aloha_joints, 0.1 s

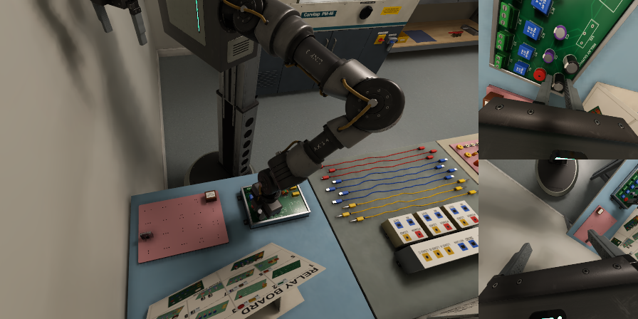R joints 161 -12 -126 107 -14 51 -156, 355 61 513, 0 0 -100, -34 94 0, 110. L joints 33 88 -85 112 -35 -20 91, 254 538 54, 9 -2 -100, 22 98 0, 25. Torso joints 923. Camera 560 717 813, -43 -42 -80, -74 67 5
[0.571, 1.533, -1.482, 1.963, -0.609, -0.341, 1.589, 0.23, 2.805, -0.212, -2.200, 1.862, -0.244, 0.899, -2.731, 1.00, 0.923]

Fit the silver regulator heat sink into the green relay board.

[0.573, 1.537, -1.479, 1.967, -0.614, -0.340, 1.592, 0.23, 2.805, -0.212, -2.200, 1.863, -0.244, 0.898, -2.731, 1.00, 0.923]
